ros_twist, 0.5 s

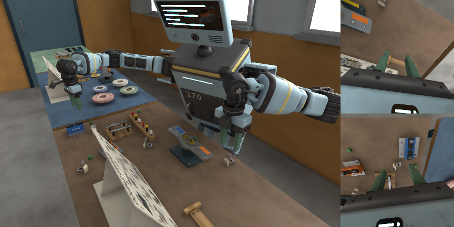R 533 -492 181, -1 -1 -100, -13 -99 1, 60. L 434 318 229, 1 1 -100, 19 98 1, 44. Base. Camera 1065 596 701, -67 -57 -47, -64 77 -3

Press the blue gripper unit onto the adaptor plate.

right_twist: {linear: {x: 0.019, y: -0.115, z: -0.131}, angular: {x: 0.00, y: 0.00, z: -0.32}}
right_gripper: {position: 0.060}
left_twist: {linear: {x: 0.000, y: 0.000, z: 0.000}, angular: {x: 0.00, y: 0.00, z: 0.00}}
left_gripper: {position: 0.044}
cmd_vel: {linear: {x: 0.000, y: 0.000}, angular: {z: 0.000}}
